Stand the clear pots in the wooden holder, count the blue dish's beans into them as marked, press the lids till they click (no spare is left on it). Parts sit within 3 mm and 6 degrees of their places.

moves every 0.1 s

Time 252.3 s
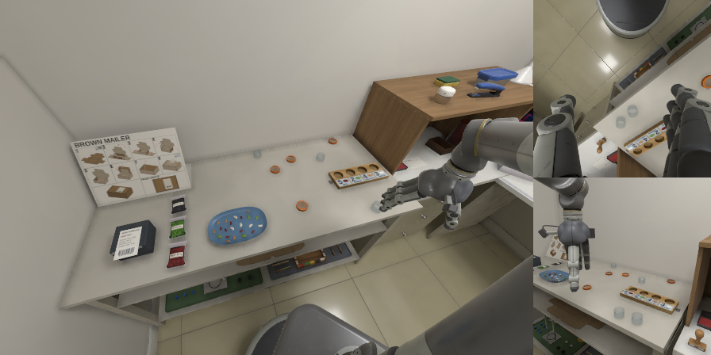C547 R619630333500600500412500548152t500408676i530590678m500590678r470590678e566525257

hold
B500500497
B500500491
B500500481
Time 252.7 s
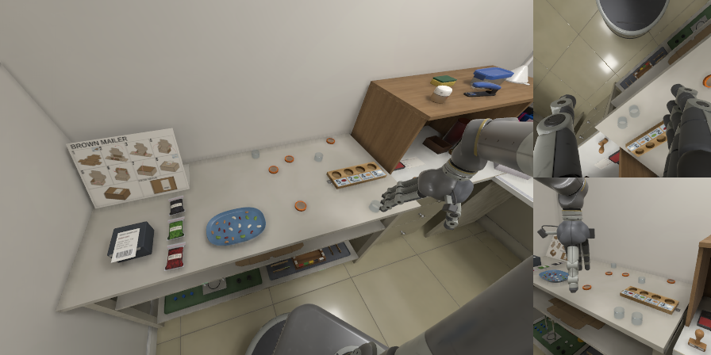C547 R619630333500600500412500548152t500408676i530590678m500590678r470590678e566525257

B500500471
R501500499 B500500462
B500500454
B500500447
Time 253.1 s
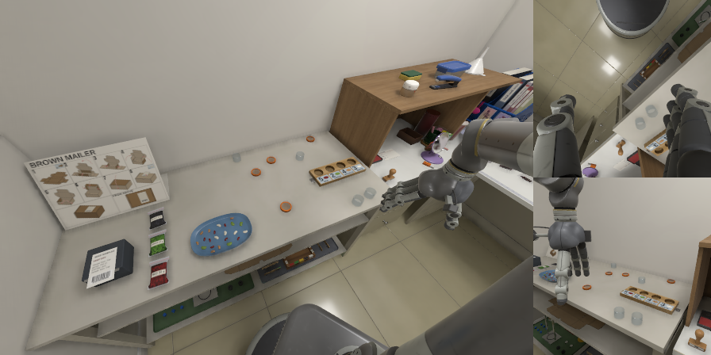C547 R619630333500600500412500548152t500408676i530590678m500590678r470590678e565525258

R501500500 B500500440
B500500434
B500500429
R500500499 B500500426
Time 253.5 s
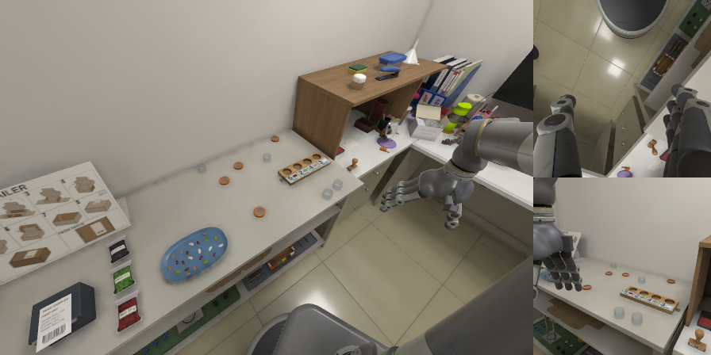C547 R619630333500600500412500548152t500408676i530590678m500590678r470590678e565525258

B500500422
B500500421
B500500420
B500500420
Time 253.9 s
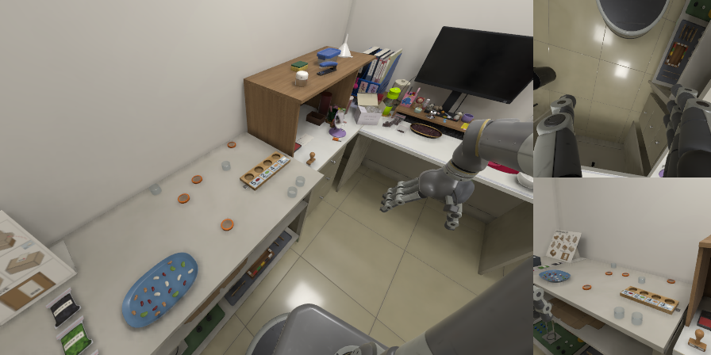C547 R619630333500600500412500548152t500408676i530590678m500590678r470590678e565525258

B500500422
B500500425
B500500429
B500500434
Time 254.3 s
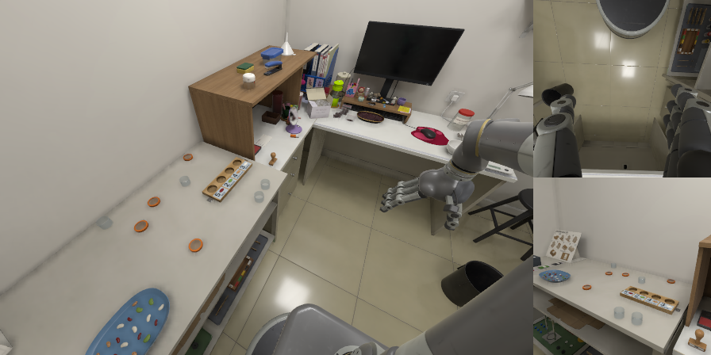C547 R619630333500600500412500548152t500408676i530590678m500590678r470590678e565525258

B500500440
B500500446
B500500454
B500500463
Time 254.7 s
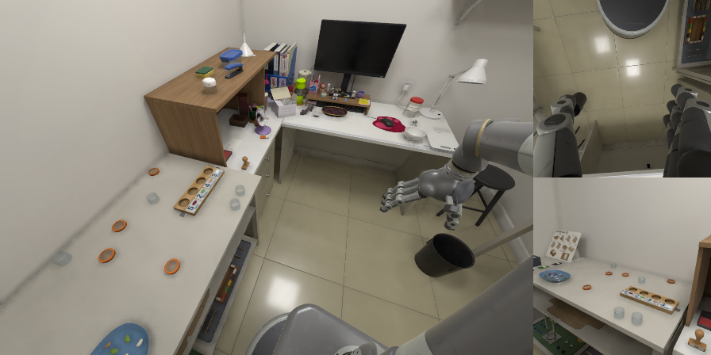C547 R619630333500600500412500548152t500408676i530590678m500590678r470590678e566525258

R499500501 B500500471
B500500480
B500500490
R499500500 B500500499
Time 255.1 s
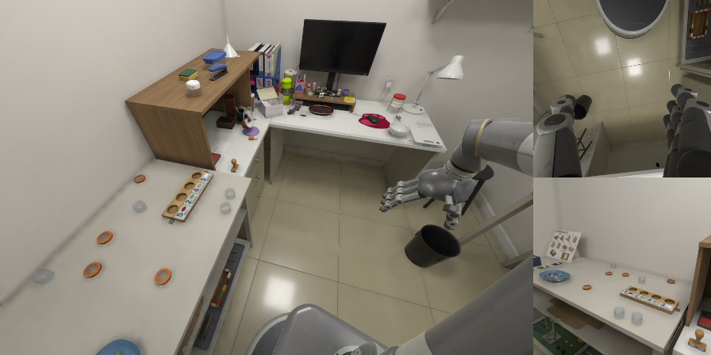C547 R619630333500600500412500548152t500408676i530590678m500590678r470590678e566525257

B502500506
B504500513
B506500521
R500500501 B508500528
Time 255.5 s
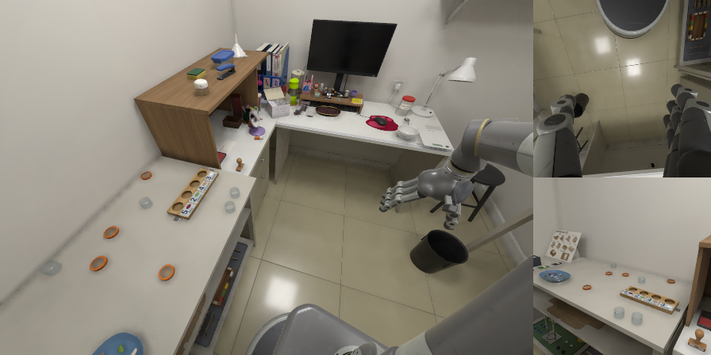C547 R619630333500600500412500548152t500408676i530590678m500590678r470590678e566525257

R499499501 B510500534
B511500539
B513501545
B515501551
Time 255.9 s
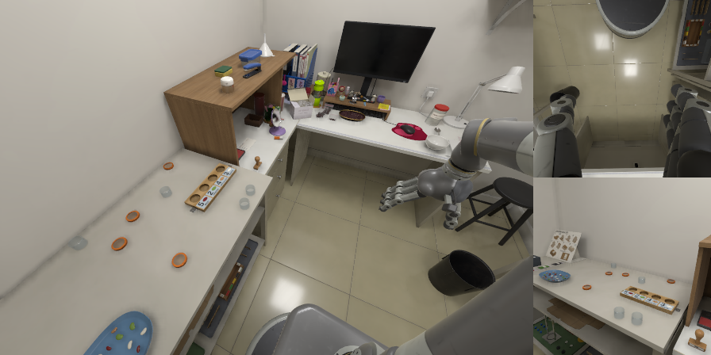C547 R618630333500600500412500548152t500408676i530590678m500590678r470590678e566525257

B516501555
B518501560
R499500500 B519501565
B520501569
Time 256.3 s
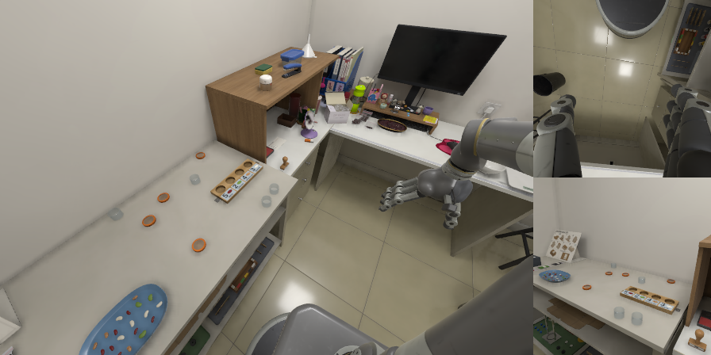C547 R618630333500600500412500548152t500408676i530590678m500590678r470590678e566525256

B521501572
B523502576
B523502579
B524502580
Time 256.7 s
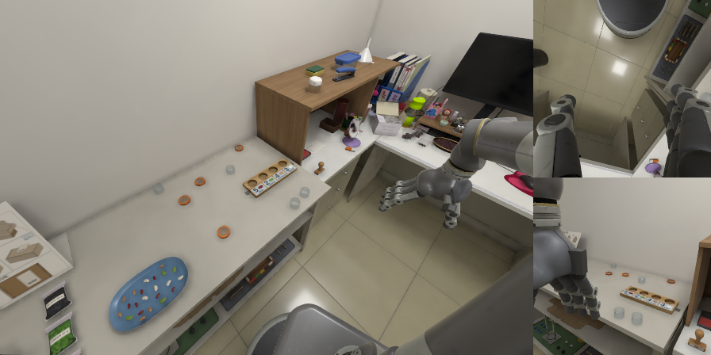C547 R618630333500600500412500548152t500408676i530590678m500590678r470590678e566525255

B524502580
B524502582
B524502583
B525502583
